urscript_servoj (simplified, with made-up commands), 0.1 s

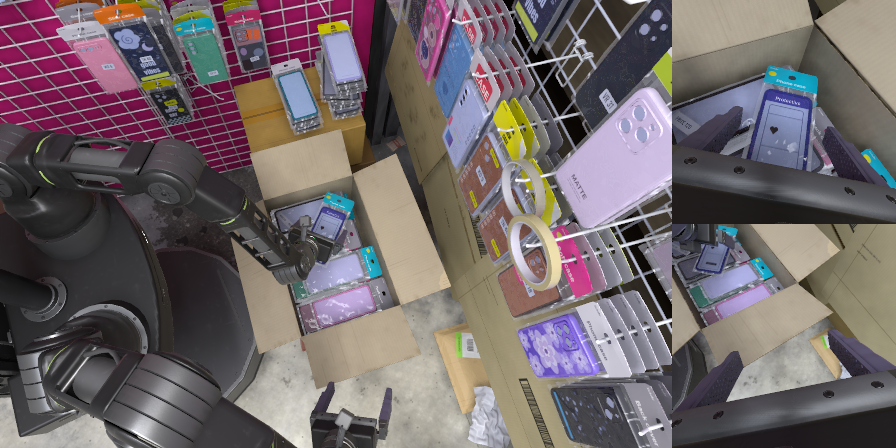R joints 11 35 -51 109 70 58 13, 455 -434 762, 49 40 -78, 82 -52 25, 110. L joints -33 89 -2 74 97 -56 142, 571 -19 594, 51 45 -73, 66 -75 0, 104. Torso joints 480. Camera 417 -408 1722, 16 32 -94, 90 -44 0
right: servoj([0.1904, 0.6109, -0.8838, 1.8981, 1.2235, 1.0210, 0.2262])
right: rq_move(0)
left: servoj([-0.5812, 1.5553, -0.0369, 1.2885, 1.6993, -0.9851, 2.4742])
left: rq_move(14)
set_torso([0.480])

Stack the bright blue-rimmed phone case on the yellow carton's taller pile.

left: servoj([-0.5741, 1.5940, -0.0397, 1.2519, 1.6948, -0.9807, 2.4748])
left: rq_move(21)
